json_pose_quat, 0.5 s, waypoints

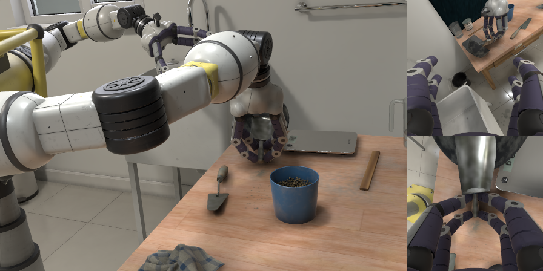R 808 18 41, 5 25 -97, 98 -18 0, 10, tips 30 -17 234, 29 18 234, -29 20 234, -29 -19 234. L 631 395 247, 66 -56 -49, -74 -55 -37, 202, tips 29 117 235, 29 -117 235, -29 -117 235, -29 117 234. Camera 654 -1218 583, -1 93 -36, 99 -3 -10
{"right": {"position": [0.808, 0.018, 0.041], "rotation": [0.081, -0.761, -0.636, -0.100], "gripper": 0.010, "thumb": [0.030, -0.017, 0.234], "index": [0.029, 0.018, 0.234], "middle": [-0.029, 0.020, 0.234], "ring": [-0.029, -0.019, 0.234]}, "left": {"position": [0.631, 0.395, 0.247], "rotation": [0.066, 0.725, -0.468, 0.501], "gripper": 0.202, "thumb": [0.029, 0.117, 0.235], "index": [0.029, -0.117, 0.235], "middle": [-0.029, -0.117, 0.235], "ring": [-0.029, 0.117, 0.234]}}

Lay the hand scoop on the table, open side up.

{"right": {"position": [0.799, -0.010, 0.054], "rotation": [0.079, -0.755, -0.643, -0.099], "gripper": 0.000, "thumb": [0.030, 0.009, 0.221], "index": [0.029, -0.021, 0.214], "middle": [-0.029, -0.018, 0.215], "ring": [-0.029, 0.018, 0.215]}, "left": {"index": [0.029, -0.117, 0.234], "middle": [-0.029, -0.117, 0.234]}}
